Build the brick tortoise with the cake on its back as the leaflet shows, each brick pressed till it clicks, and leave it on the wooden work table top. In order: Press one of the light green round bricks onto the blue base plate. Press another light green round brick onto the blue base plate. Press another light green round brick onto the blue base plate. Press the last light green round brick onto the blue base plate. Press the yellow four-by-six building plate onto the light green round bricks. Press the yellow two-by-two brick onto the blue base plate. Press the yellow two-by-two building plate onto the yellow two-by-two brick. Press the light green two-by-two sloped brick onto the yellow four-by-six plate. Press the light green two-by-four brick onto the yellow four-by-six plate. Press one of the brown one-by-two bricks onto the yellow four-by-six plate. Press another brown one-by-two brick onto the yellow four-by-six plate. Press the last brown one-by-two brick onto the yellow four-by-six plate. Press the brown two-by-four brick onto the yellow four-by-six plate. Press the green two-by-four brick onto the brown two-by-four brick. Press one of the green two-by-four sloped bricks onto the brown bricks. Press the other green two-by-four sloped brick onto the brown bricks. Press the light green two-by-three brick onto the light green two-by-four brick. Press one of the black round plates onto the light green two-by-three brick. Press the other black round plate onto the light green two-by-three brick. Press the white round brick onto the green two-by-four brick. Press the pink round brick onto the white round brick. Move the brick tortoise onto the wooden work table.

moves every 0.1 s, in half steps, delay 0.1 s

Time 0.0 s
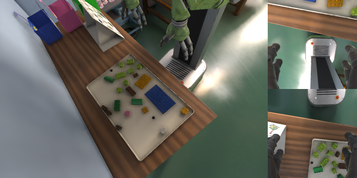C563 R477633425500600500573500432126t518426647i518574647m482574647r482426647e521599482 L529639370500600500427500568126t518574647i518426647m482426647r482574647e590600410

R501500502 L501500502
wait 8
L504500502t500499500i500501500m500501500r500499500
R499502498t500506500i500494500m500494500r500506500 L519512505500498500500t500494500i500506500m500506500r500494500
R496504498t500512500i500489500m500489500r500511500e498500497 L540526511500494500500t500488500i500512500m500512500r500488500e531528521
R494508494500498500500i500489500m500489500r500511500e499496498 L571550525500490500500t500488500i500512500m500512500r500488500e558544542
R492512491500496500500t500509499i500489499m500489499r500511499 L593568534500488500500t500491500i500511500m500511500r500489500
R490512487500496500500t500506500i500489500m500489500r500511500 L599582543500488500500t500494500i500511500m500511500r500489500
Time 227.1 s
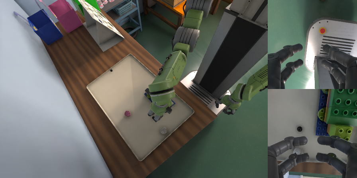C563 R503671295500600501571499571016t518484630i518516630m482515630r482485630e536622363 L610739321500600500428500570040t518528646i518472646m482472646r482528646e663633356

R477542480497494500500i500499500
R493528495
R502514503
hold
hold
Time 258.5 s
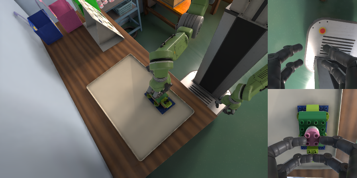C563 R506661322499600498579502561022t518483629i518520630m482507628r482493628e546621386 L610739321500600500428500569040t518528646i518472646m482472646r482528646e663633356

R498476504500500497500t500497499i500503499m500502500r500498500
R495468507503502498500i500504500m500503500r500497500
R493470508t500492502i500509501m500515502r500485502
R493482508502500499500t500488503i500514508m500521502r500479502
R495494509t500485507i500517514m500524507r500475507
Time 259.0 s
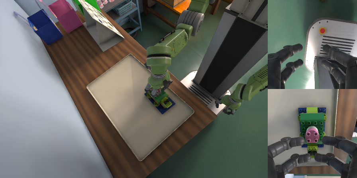C563 R505655324500600500579500561038t518475630i518529632m482518630r482482630e545617386 L610739321500600500428500570040t518528646i518472646m482472646r482528646e663633356

R493502508t500485513i500515514m500523514r500477514
R495504507t500483515i500515509m500519515r500480515
Ri500513505r500489510
Ri500508502m500508505r500492505
Rt500499501i500502501
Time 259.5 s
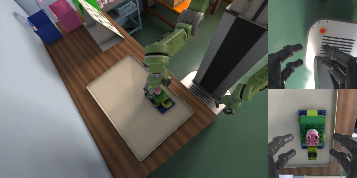C563 R504656325500600500579500561083t519453647i518552647m482546646r482454646e545617386 L610739321500600500428500570040t518528646i518472646m482472646r482528646e663633356

Ri500497500
Rt500499499i500496500
Rt500498500
R503520500500502500500
R503550500
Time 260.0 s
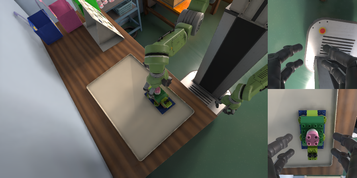C563 R505659325500600500580500560080t519452647i518548647m482548647r482452647e545618386 L610739321500600500428500570040t518528646i518472646m482472646r482528646e663633356

R503566500501502502500
R500566500
R500558500
R501550502
R501538502
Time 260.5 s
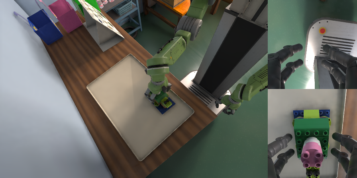C563 R505674325500600501580500560080t519452647i518548647m482548647r482452647e546627387 L610739321500600500428500570040t518528646i518472646m482472646r482528646e663633356

R500524500
R500512500t500506498i500494498m500494497r500506498
Rt500510492i500488490m500488490r500512490
R501500502t500511490i500488488m500487487r500512488
Rt500510488i500488487m500488487r500507493
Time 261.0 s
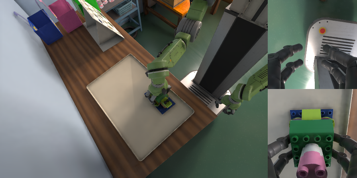C563 R505677325500600501580500560061t519461639i518538637m482538637r482461638e546629388 L610739321500600500428500570040t518528646i518472646m482472646r482528646e663633356

Rt500510493i500500501m500500501r500501501
Rt500510501i500492503m500492503r500510502
Rt500511504i500484502m500484502r500519499
Rt500511503i500474495m500475495r500522495
R500496500t500512499
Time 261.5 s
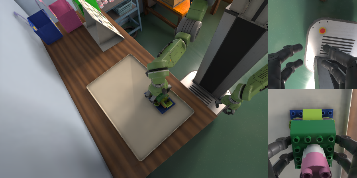C563 R505677325500600501580500560058t519463641i518537640m482537639r482463640e546629388 L610739321500600500428500570040t518528646i518472646m482472646r482528646e663633356

R500490500t500514497i500478494
R500480500m500479495r500523493
R500472503i500479495
R501466502
R500462500
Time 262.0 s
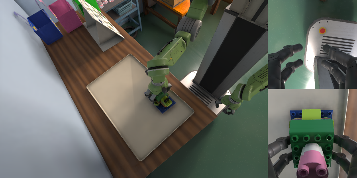C563 R505672325499600500580500560058t519463641i518537640m482536639r482462640e546627387 L610739321500600500428500570040t518528646i518472646m482472646r482528646e663633356

R490470500500504500500
R471486502500512500500
R447496507500524500500
R423498510500534500500
R409498514500538500500
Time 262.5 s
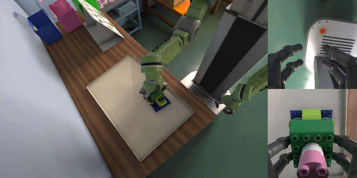C563 R494668326500600500589500546058t519463641i518537640m482536639r482462640e541624384 L610739321500600500428500570040t518528646i518472646m482472646r482528646e663633356

R407498521500538500500
R409498527498538501500
R410498531498538501500
R411498535500538503500
R413496538500538503500
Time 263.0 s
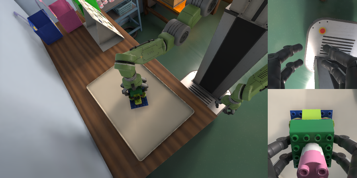C563 R468668333501600500600499510058t519463641i518537640m482536639r482462640e527623380 L610739321500600500428500570040t518528646i518472646m482472646r482528646e663633356

R417498543500536503500
R418498548500536500500m500480496r500523492
R421498552500536500500
R421496555500534503500e453484509
R426496558500534503500e456484512
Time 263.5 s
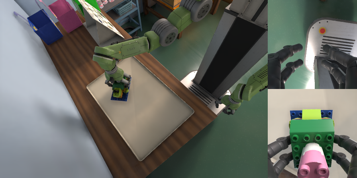C563 R448668345501600500598499480058t519463641i518537640m482537639r482463640e514620381 L609739321500600500428500570040t518528646i518472646m482472646r482528646e663633356

R429496562500534503500e456484515
R431496565500532503500
R433496566500532503500
R437498568501532502500
R440498573501532502500
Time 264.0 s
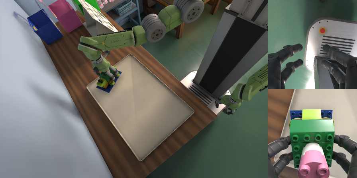C563 R427668363501600500586499449058t519463641i518537640m482537639r482463640e501615385 L609739321500600500428500569040t518528646i518472646m482472646r482528646e663633356

R443496576500530503500
R446496576500530503500
R450496578501530502500
R451496580501530502500
R459494571500526503500
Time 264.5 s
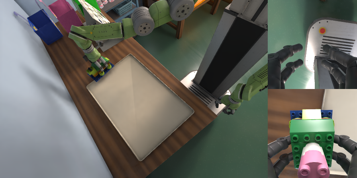C563 R414668382501600500571500429058t519463641i518537640m482537639r482463640e490609393 L609739321500600500428500570040t518528646i518472646m482472646r482528646e663633356

R471494554500520503500
R486502531500512500500
R497510512
R503518500
R503524498
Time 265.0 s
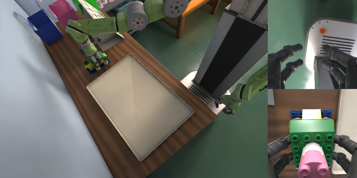C563 R410671390501600500563499423058t519463641i518537640m482537639r482463640e486607397 L609739321500600500428500569040t518528646i518472646m482472646r482528646e663633356

R502524499
R502520499
R503512500
hold
hold
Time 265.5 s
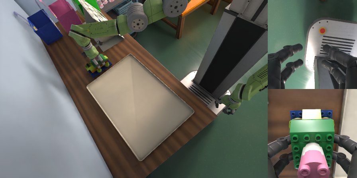C563 R410676390501600500564499423058t519463641i518537640m482537639r482463640e486609397 L609739321500600500428500570040t518528646i518472646m482472646r482528646e663633356

hold
hold
hold
R504494499
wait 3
R503500498501500502500
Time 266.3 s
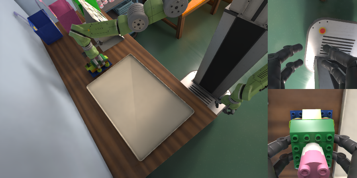C563 R410676390501600500564500423058t519463641i518537640m482537639r482463640e487609397 L609739321500600500428500570040t518528646i518472646m482472646r482528646e663633356

R505504496
R504506499
R503504500
R503504500
R502504499m500480497r500523492
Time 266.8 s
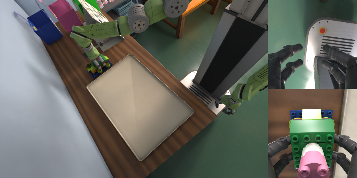C563 R410678389500600500564500423058t519463641i518537640m482537639r482463640e487610396 L609739321500600500428500570040t518528646i518472646m482472646r482528646e663633356

hold
R503502500
R503502500500500503500
hold
hold
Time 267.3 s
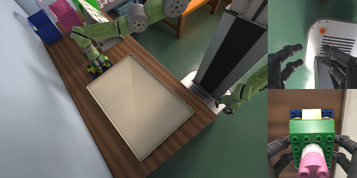C563 R410678389500600500564500423058t519463641i518537640m482537640r482463640e487610397 L609739321500600500428500570040t518528646i518472646m482472646r482528646e663633356

R503498500500500500500
hold
hold
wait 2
R503496500500500500500
hold
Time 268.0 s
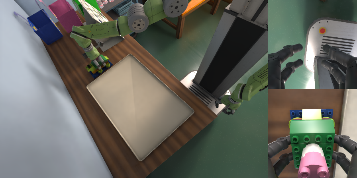C563 R410678389501600500564499423058t519463641i518537640m482537640r482463640e486609397 L609739321500600500428500569040t518528646i518472646m482472646r482528646e663633356

hold
hold
Rt500510498i500483496m500484497r500518494
R502498499t500503500i500494500m500495500r500506499
Rt500500501i500500501m500500501r500500501
Rt500499502i500501502m500501502r500499502
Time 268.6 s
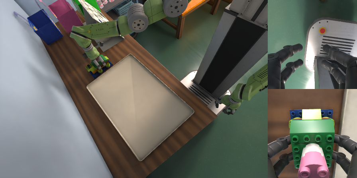C563 R410678389501600500564499423060t519462641i518538641m482537641r482462641e486609397 L609739321500600500428500570040t518528646i518472646m482472646r482528646e663633356

Rt500500502i500502503m500502503r500499503
Rt500499504i500502505m500502505r500499505
Rt500495505i500505505m500505505r500495505
R503498500t500489504i500508503m500508503r500492503
Rt500491501m500507501r500491502
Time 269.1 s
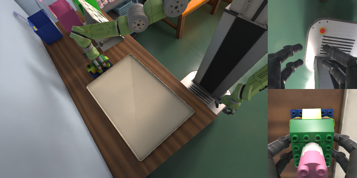C563 R410677389501600500564500423072t519456647i518544647m482544646r482458646e486609397 L609739321500600500428500569040t518528646i518472646m482472646r482528646e663633356

Rm500505500r500491501
Rt500499499i500502500r500495500
hold
R503494500500500503500i500501500m500501500r500501500
R503488500r500501500
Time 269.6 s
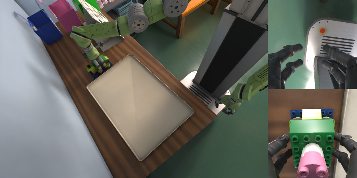C563 R410678389500600500564500423081t519451647i518548647m482548646r482450647e487610397 L609739321500600500428500570040t518528646i518472646m482472646r482528646e663633356

R503482500
R502466499
R503450500
R502434499
R503426500
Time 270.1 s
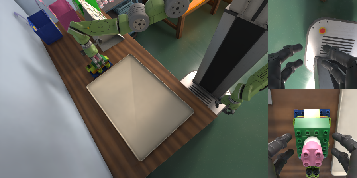C563 R410668389499600500564500423081t519451647i518548647m482549646r482451647e488608397 L609739321500600500428500570040t518528646i518472646m482472646r482528646e663633356

R510424500
R518428501
R535436503
R552446505
R563458506
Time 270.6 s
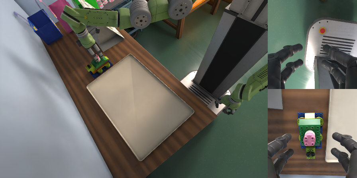C563 R417651390499600500563501423081t519451647i518548647m482549646r482451647e492605397 L609739321500600500428500570040t518528646i518472646m482472646r482528646e663633356

R565470505
R552482505
R535492503
R517498502
R506500501
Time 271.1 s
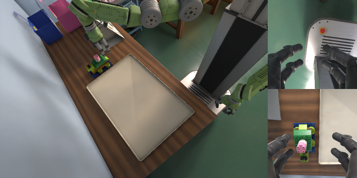C563 R428646391499600500564501423081t519451647i518548647m482549646r482451647e501607398 L610739321500600500428500570040t518528646i518472646m482472646r482528646e663633356

hold
hold
hold
hold
hold
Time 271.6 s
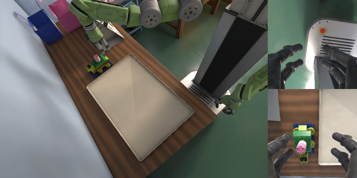C563 R428646391500600500564500423081t519451647i518548647m482549646r482451647e501606398 L609739321500600500428500570040t518528646i518472646m482472646r482528646e663633356

hold
hold
hold
hold
hold
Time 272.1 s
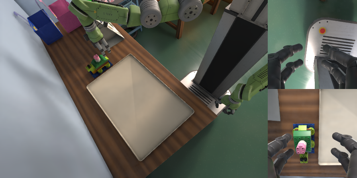C563 R428646391500600500564500423081t519451647i518548647m482549646r482451647e501606398 L609739321500600500428500570040t518528646i518472646m482472646r482528646e663633356

done
